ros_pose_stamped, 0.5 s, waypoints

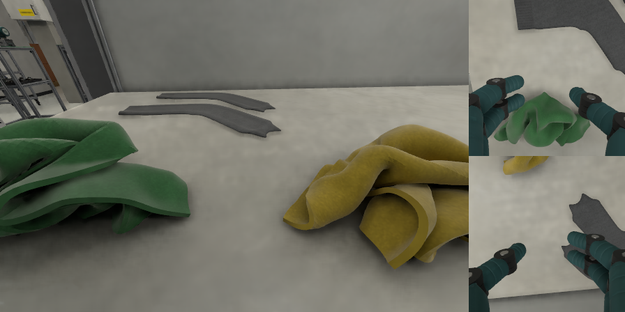R 463 -151 1022, 17 -1 -98, 1 100 -1, 45, tips 0 -32 146, 12 30 147, -12 31 147. L 464 194 1020, 17 -1 -98, -1 -100 1, 50, tips 0 34 146, 12 -33 147, -12 -33 147. Base. Head 0 32. Camera 185 1 932, 85 0 -53, 0 -100 0
right_pose: {position: {x: 0.4628, y: -0.1506, z: 1.0218}, orientation: {x: 0.003, y: 0.996, z: -0.005, w: 0.087}}
right_gripper: {position: 0.0455}
right_thumb: {thumb_x: 0.0000, thumb_y: -0.0320, thumb_z: 0.1459}
right_index: {index_x: 0.0115, index_y: 0.0304, index_z: 0.1466}
right_middle: {middle_x: -0.0115, middle_y: 0.0307, middle_z: 0.1465}
left_pose: {position: {x: 0.4642, y: 0.1943, z: 1.0197}, orientation: {x: 0.996, y: -0.005, z: 0.088, w: 0.004}}
left_gripper: {position: 0.0496}
left_thumb: {thumb_x: 0.0000, thumb_y: 0.0339, thumb_z: 0.1457}
left_index: {index_x: 0.0115, index_y: -0.0330, index_z: 0.1468}
left_middle: {middle_x: -0.0115, middle_y: -0.0326, middle_z: 0.1468}
base: {forward: 0.0000, left: 0.0000, turn_left: 0.000}
head: {pan: -0.001, tilt: 0.560}

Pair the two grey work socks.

right_pose: {position: {x: 0.4628, y: -0.1513, z: 1.0217}, orientation: {x: 0.003, y: 0.996, z: -0.005, w: 0.086}}
right_gripper: {position: 0.0459}
right_thumb: {thumb_x: 0.0000, thumb_y: -0.0327, thumb_z: 0.1460}
right_index: {index_x: 0.0115, index_y: 0.0308, index_z: 0.1465}
left_pose: {position: {x: 0.4643, y: 0.1936, z: 1.0198}, orientation: {x: 0.996, y: -0.005, z: 0.088, w: 0.004}}
left_thumb: {thumb_x: 0.0000, thumb_y: 0.0342, thumb_z: 0.1457}
left_index: {index_x: 0.0115, index_y: -0.0325, index_z: 0.1469}
left_middle: {middle_x: -0.0115, middle_y: -0.0328, middle_z: 0.1469}
base: {forward: 0.0252, left: -0.0195, turn_left: -0.140}
